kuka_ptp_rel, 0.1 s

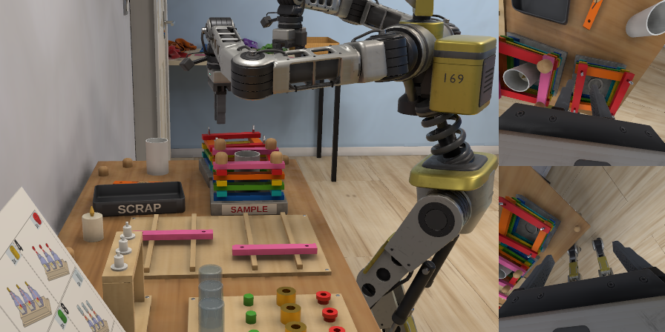R joints 104 20 -85 97 -76 98 -101, 402 -30 243, 0 0 -100, 0 -100 0, 110. L joints 80 52 -70 102 86 -103 88, 448 249 165, 1 0 -100, 64 -77 1, 32. Torso joints 370. Base. Camera -416 1614 509, 48 -83 -28, -87 -50 1

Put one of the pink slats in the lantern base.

L: PTP_REL {A1 -0.86, A2 3.89, A3 0.74, A4 1.03, A5 0.30, A6 0.43, A7 -3.10}
